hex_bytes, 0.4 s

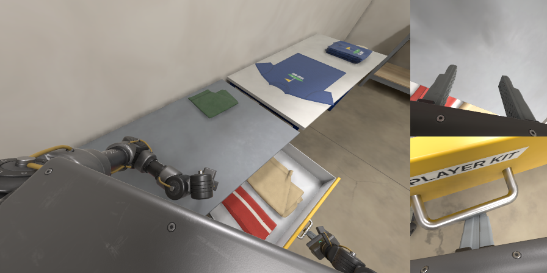R 507 869 37, 0 87 50, 83 -28 49, 0. L 19 663 227, 15 91 39, 32 -42 85, 62. Base. Head 20 54. Camera 1554, 0 81 58, 100 0 0

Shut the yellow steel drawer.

9A17C18B9800800800FFF800800800800800800706800800800800800
